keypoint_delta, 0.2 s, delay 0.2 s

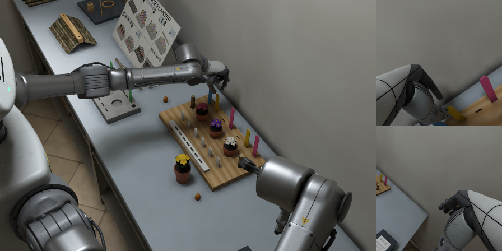R 244 812 520, 0 100 0, 79 0 61, 104, tips 9 -10 133, 25 112 135, 7 113 135, -11 113 131. L 140 1181 1291, 9 99 5, -86 10 -49, 9, tips 16 -33 134, 17 -68 135, 7 -47 80, -11 -43 71. Base. Camera 1327, 2 73 68, 100 -2 0

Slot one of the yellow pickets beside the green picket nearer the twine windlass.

R500500500 L500530500t500500500i500499500m500500500r500500500
